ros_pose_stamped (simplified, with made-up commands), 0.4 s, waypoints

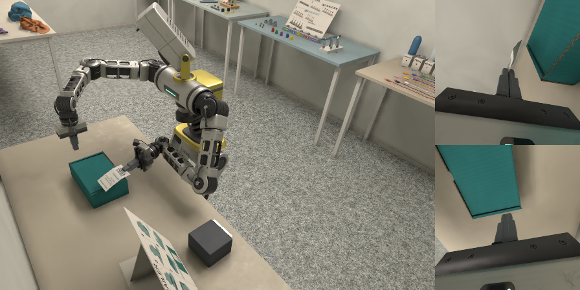R 515 -126 162, 0 0 -100, 100 -2 0, 0. L 406 107 142, 97 22 -7, -6 -1 -100, 0. Base. Camera 829 1091 1030, -55 -59 -58, -76 64 7
right_pose: {position: {x: 0.5146, y: -0.1261, z: 0.1619}, orientation: {x: -0.713, y: -0.702, z: -0.002, w: 0.001}}
right_gripper: {position: 0.0000}
left_pose: {position: {x: 0.4058, y: 0.1067, z: 0.1421}, orientation: {x: -0.570, y: 0.456, z: -0.424, w: 0.536}}
left_gripper: {position: 0.0002}
base: {forward: 0.0000, left: 0.0000, turn_left: 0.000}

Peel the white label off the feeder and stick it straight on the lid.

right_pose: {position: {x: 0.5146, y: -0.1261, z: 0.1620}, orientation: {x: -0.713, y: -0.702, z: -0.002, w: 0.001}}
right_gripper: {position: 0.0005}
left_pose: {position: {x: 0.4198, y: -0.0123, z: 0.1401}, orientation: {x: -0.567, y: 0.461, z: -0.432, w: 0.529}}
base: {forward: -0.0001, left: 0.0000, turn_left: 0.000}
